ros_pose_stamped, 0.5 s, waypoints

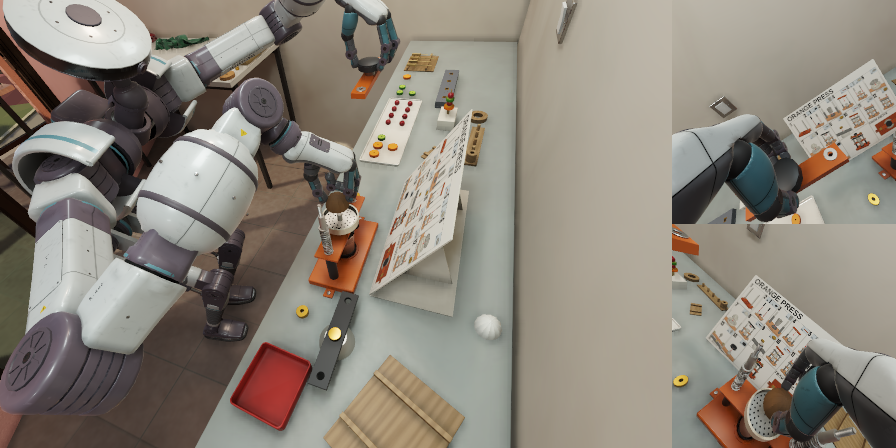R 681 -226 216, 0 0 -100, 100 -7 0, 21, tips 21 28 153, 23 86 155, 9 54 81. L 766 106 362, 0 0 -100, -95 31 0, 47, tips 22 -23 153, 34 -91 155, 9 -91 155. Base. Camera 755 -737 697, -11 66 -74, 99 4 -11
right_pose: {position: {x: 0.6808, y: -0.2260, z: 0.2165}, orientation: {x: 0.731, y: 0.682, z: 0.001, w: 0.001}}
right_gripper: {position: 0.0212}
right_thumb: {thumb_x: 0.0211, thumb_y: 0.0284, thumb_z: 0.1533}
right_index: {index_x: 0.0231, index_y: 0.0862, index_z: 0.1550}
right_middle: {middle_x: 0.0088, middle_y: 0.0539, middle_z: 0.0813}
left_pose: {position: {x: 0.7657, y: 0.1056, z: 0.3618}, orientation: {x: -0.589, y: 0.808, z: -0.002, w: 0.001}}
left_gripper: {position: 0.0475}
left_thumb: {thumb_x: 0.0218, thumb_y: -0.0227, thumb_z: 0.1531}
left_index: {index_x: 0.0339, index_y: -0.0907, index_z: 0.1548}
left_middle: {middle_x: 0.0093, middle_y: -0.0905, middle_z: 0.1545}
base: {forward: 0.0000, left: 0.0000, turn_left: 0.000}

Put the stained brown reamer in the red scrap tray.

right_pose: {position: {x: 0.6641, y: -0.2651, z: 0.3178}, orientation: {x: 0.731, y: 0.682, z: 0.001, w: 0.001}}
right_gripper: {position: 0.0062}
right_thumb: {thumb_x: 0.0227, thumb_y: 0.0462, thumb_z: 0.1492}
right_index: {index_x: 0.0255, index_y: 0.0682, index_z: 0.1508}
right_middle: {middle_x: 0.0088, middle_y: 0.0549, middle_z: 0.0790}
left_pose: {position: {x: 0.7652, y: 0.1057, z: 0.3632}, orientation: {x: -0.589, y: 0.808, z: -0.003, w: 0.001}}
left_gripper: {position: 0.0325}
left_thumb: {thumb_x: 0.0237, thumb_y: -0.0517, thumb_z: 0.1461}
left_index: {index_x: 0.0326, index_y: -0.0756, index_z: 0.1518}
left_middle: {middle_x: 0.0092, middle_y: -0.0782, middle_z: 0.1511}
base: {forward: 0.0000, left: 0.0001, turn_left: 0.000}
